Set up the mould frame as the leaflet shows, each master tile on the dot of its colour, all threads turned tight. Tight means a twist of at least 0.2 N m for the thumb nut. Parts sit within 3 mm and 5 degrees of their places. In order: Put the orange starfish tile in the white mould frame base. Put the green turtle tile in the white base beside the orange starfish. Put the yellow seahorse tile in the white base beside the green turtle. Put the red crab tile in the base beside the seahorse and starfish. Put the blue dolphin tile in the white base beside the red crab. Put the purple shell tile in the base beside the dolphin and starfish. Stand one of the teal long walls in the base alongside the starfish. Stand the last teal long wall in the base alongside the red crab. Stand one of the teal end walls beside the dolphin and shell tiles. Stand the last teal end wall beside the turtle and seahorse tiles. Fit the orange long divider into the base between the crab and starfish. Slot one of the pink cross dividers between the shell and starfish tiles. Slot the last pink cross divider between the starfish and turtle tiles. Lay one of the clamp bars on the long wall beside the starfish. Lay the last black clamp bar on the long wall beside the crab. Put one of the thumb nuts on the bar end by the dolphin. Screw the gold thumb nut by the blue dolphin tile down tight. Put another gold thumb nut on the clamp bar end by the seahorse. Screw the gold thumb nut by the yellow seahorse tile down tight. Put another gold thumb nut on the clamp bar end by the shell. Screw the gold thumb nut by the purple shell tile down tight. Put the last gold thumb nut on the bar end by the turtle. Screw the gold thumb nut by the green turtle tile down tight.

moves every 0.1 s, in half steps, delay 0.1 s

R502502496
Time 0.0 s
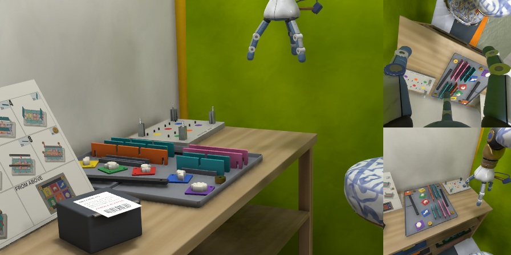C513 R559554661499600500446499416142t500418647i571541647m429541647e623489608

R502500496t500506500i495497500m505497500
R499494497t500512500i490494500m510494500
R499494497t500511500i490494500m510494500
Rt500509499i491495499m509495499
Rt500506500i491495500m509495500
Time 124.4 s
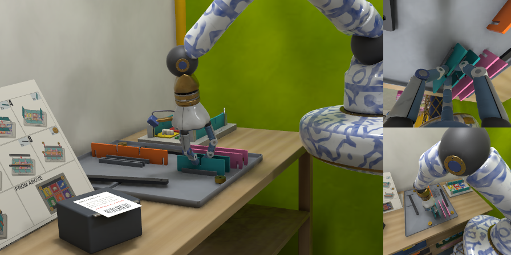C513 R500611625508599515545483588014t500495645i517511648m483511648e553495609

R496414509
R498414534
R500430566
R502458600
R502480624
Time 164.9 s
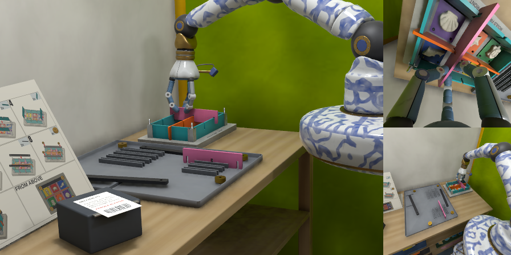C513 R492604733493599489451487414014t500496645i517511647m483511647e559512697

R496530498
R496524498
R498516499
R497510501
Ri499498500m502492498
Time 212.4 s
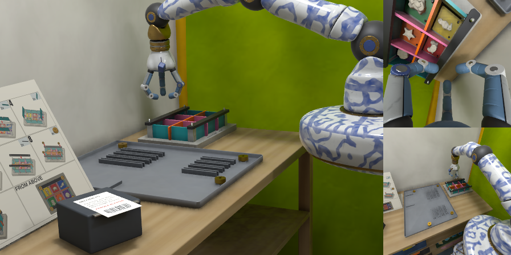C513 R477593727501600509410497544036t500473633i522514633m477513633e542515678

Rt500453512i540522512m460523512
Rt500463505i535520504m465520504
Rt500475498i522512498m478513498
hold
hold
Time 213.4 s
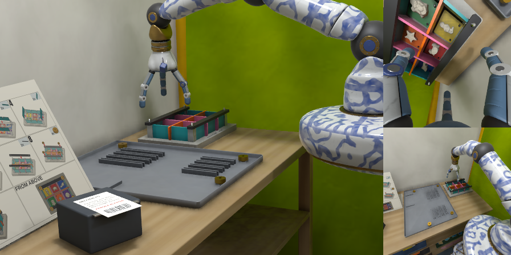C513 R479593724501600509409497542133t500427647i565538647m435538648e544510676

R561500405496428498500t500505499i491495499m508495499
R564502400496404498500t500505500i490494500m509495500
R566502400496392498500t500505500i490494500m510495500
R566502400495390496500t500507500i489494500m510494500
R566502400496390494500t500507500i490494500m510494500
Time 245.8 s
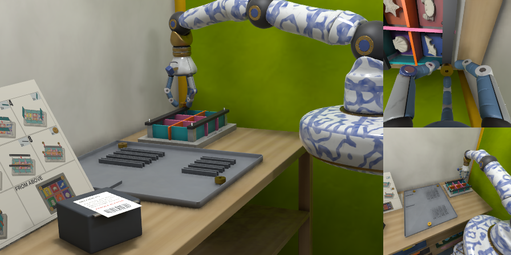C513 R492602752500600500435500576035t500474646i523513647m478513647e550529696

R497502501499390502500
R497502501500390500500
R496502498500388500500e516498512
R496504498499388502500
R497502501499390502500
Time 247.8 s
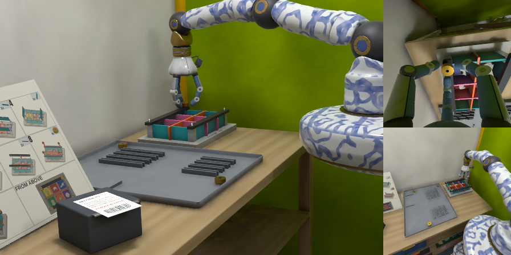C513 R492602751500600500543500410035t500474646i523513647m478513647e554530700

Rt500505500i495497500m505497500
Ri495497500
Rt500505501i495497500m505497500
Rt500504500i499500499m505497499
Rt500505500i499500499m502498500
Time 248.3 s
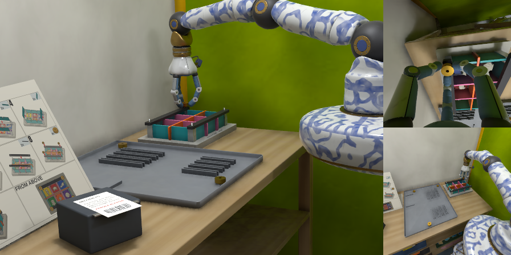C513 R492602751500600500543500410025t500480647i518510648m483510647e554530700

Rt500503499i494497498m504497498
Rt500506497i489494496m508495496
R498504499500508500500m509495495
R496502498500544500500
R496502498501584498500t500506497
R496502498501606498500t500507497i490495495
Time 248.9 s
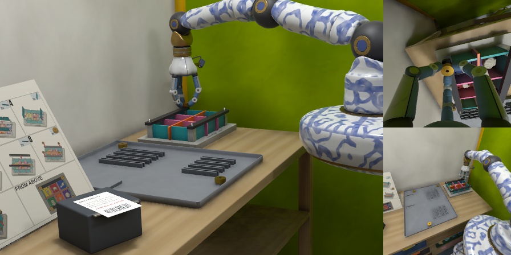C513 R492602751500600500524500403022t500481647i518509647m485510646e554529700

R497502501501610498500i488495495m509494496
R497502501498610499500t500509496i487495494m510493495
R496502498498610499500
R496502498501610498500
R496502498501610498500i486495494m509493495
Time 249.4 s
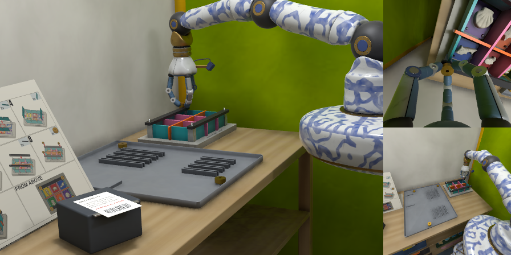C513 R492602752500600499432500427021t500481646i518508647m485510646e553529699

R496502498501610498500
R496502498498610499500
R496502498500610500500
R496502498501610498500i488496495m510494495
R496502498501610498500
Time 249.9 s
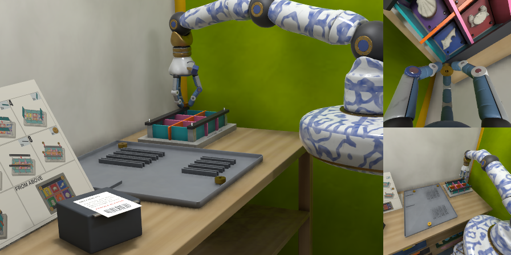C513 R492602752500600500402500517021t500481646i516509647m484509646e551528698

R496502500498608499500
R496502498500608500500
R496502498501610498500
R496502498501612498500
R496502500499612497500
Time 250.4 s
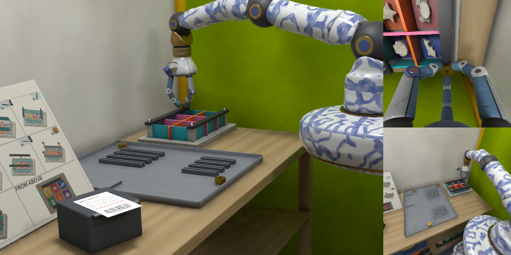C513 R492602752500600500460500592021t500481646i516509647m483510647e550528696

R496502500500610500500
R496502498501610498500
R496502498501610498500
R496502500501610498500m512492494
R496502498500610500500
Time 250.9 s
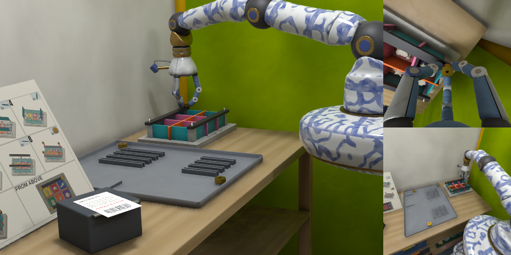C513 R492602752500600500554500584021t500482646i516509647m483510647e549529695

R496502498500610500500
R498502499499612497500
R497502501499612497500
R496502500501610498500
R496502498501602498500
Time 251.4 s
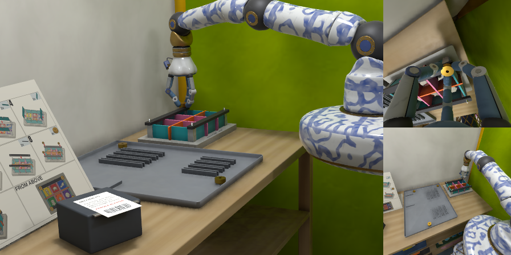C513 R492602752500600499600500500021t500482646i517509647m484510647e548530694

R496502498501566498500
R496502498500526500500
hold
hold
Rt500506498i490496496m508494496
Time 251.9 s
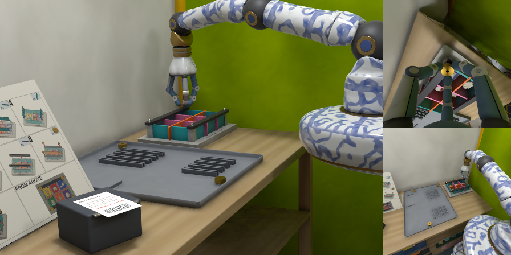C513 R492602752500600500592500461021t500482646i517509647m484510647e547529693

Rt500502499i497499499m503498499
Rt500499500i501500500m499500500
Rt500499500i501501500m499501500
Rt500498500i501501500m498501500
Rt500498500i501501500m498501500
Rt500495500i504503499m495502500
hold
Ri502502499
Rt500498500
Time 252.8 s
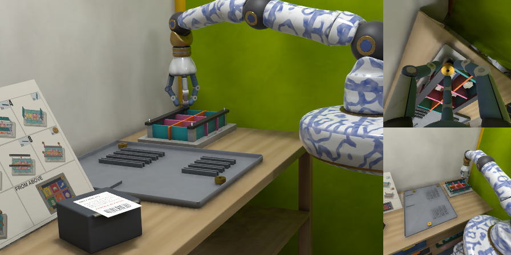C513 R492602752500600500592500462033t500476647i522512647m480513647e547529693

R497502501500492500500m499500500
R497502501500454500500
R497504501500414500500
R498504499500392500500
R496504498499388502500
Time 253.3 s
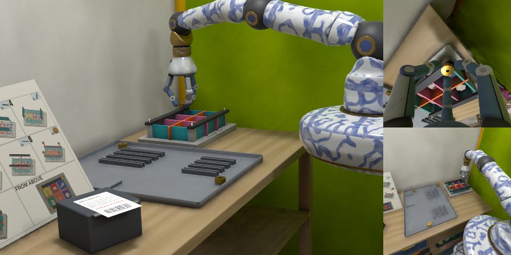C513 R492602752500600500600500492036t500474647i523513646m478513647e547530693

R496502500499386502500
R497502501499384502500
R497502501502386501500
R496502498501386503500
R496504498499386502500
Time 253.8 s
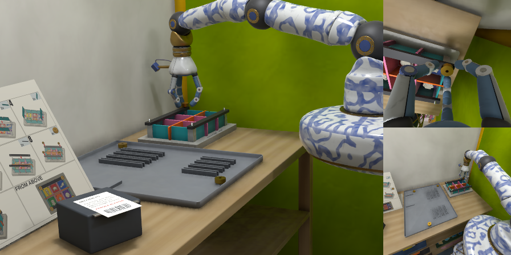C513 R492602752500600500559500580036t500474647i523513646m478513647e549529695

R497504501500386500500
R497504501500386500500
R496502498500386500500
R498502499499388502500
R498504499499386502500
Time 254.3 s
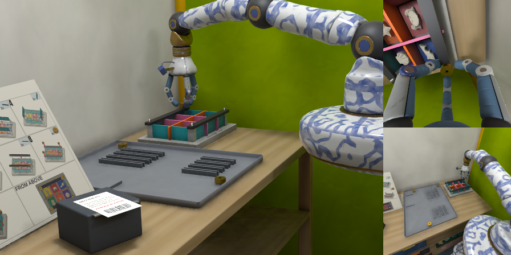C513 R492602752500600500462500593036t500474647i523513646m478513647e550529696

R497504501500386500500
R496502500500384500500
R496502498499386502500
R496504498499386502500
R498504499500386500500
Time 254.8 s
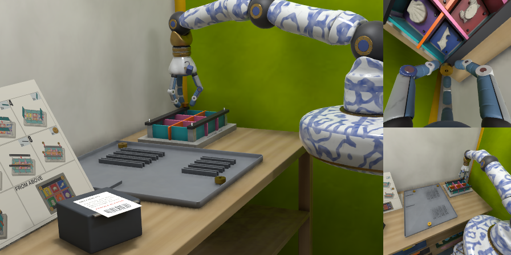C513 R492602751500600499401500515036t500474647i523513646m478513647e551529697

R497504501502386501500
R498502499500386500500
R496502498500386500500
R496504500499388502500
R497504501499388502500
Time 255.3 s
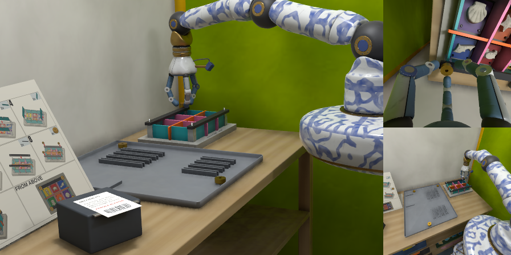C513 R492602751500600500436500423036t500474647i523513646m478513647e552529699

R497502501500386500500
R496502498502392501500
R496504498502432501500
R497502501500474500500
hold
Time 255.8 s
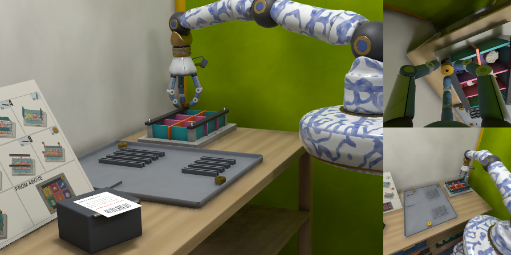C513 R492602751500600500520500402036t500474647i523513646m478513647e553529700

hold
Rt500503500i498499500m503498500
Rt500505500i496498500m505497500
Rt500505500
Rt500505500i496498500m505497500
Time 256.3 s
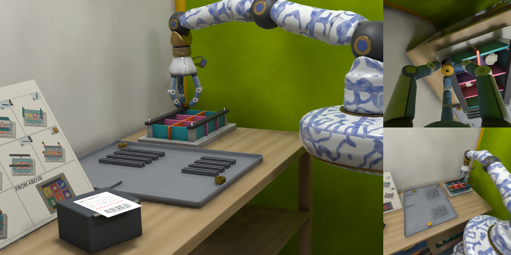C513 R492602751500600500522500402029t500477647i520512646m481511647e553530700

Rt500505500i496498500m505497500
Rt500505500i496498500m505497499
Rt500502499i498499499m503498498
Rt500505497i494496497m507496496
Rt500508496i490494495m511493494
Rt500509496i489494495m512493494
R496502498500506500500i490494495
R496502498500542500500t500506498i494496497m508496496
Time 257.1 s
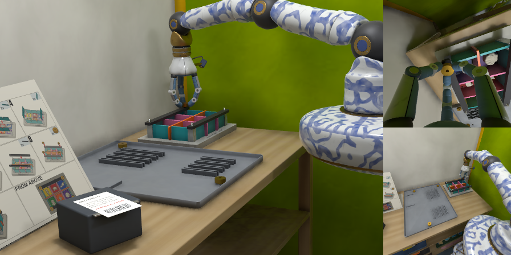C513 R492602751500600500521500402022t500481646i517510646m484509647e553530700

R498502499500580500500
R498502499500600500500t500506497i492497496m508494496
R498502499501604498500t500508497i491497496m509493496
R496502498499606497500t500508496i490496495m510493494
R496502498499606497500t500509496i490496495m511492494
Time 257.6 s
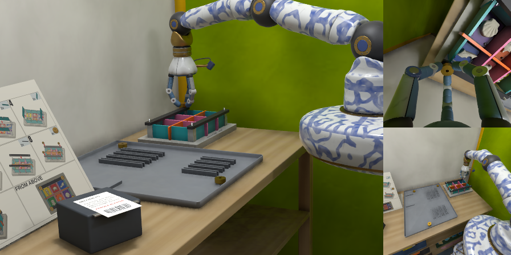C513 R492602751500600500449500414022t500481647i517509646m484509647e553528699

R496502498500604500500
R496502498501604498500
R496502498501604498500
R496502498498604499500
R496502498500604500500
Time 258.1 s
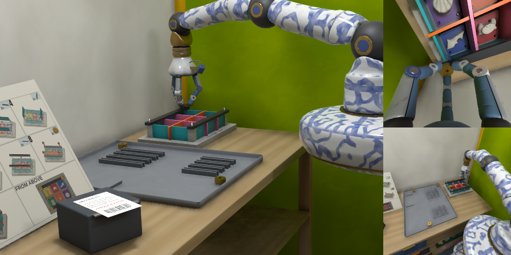C513 R492602752500600500400500491021t500481646i517509646m485509647e551529697

R496502498501606498500
R496502498501606498500
R496502498498604499500
R496502498500606500500
R496502498500600500500
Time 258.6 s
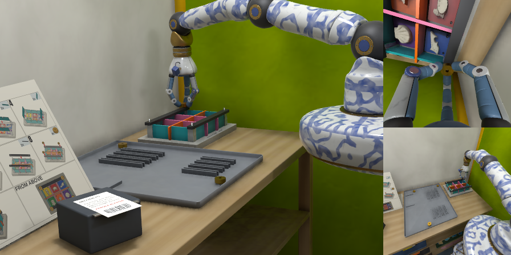C513 R493602752500600499434500576021t500481646i517509646m484509647e550529696

R495500497500562500500
R494502499500526500500
hold
hold
R496502498500516500500t500510495i488495495m512491493
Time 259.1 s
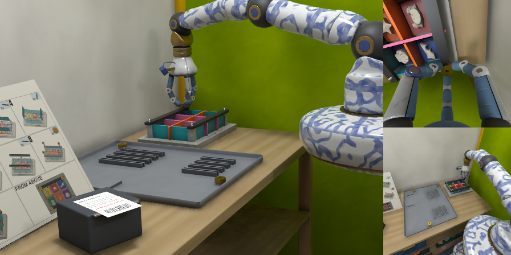C513 R493602752500600500468500595021t500481646i517509646m484509647e550528696

R496502498500536500500t500512495i486494494m514489492
R494502499501546498500t500512494i485494493m515489491
R494500499501546498500
R496502500500546500500
R496502498500546500500
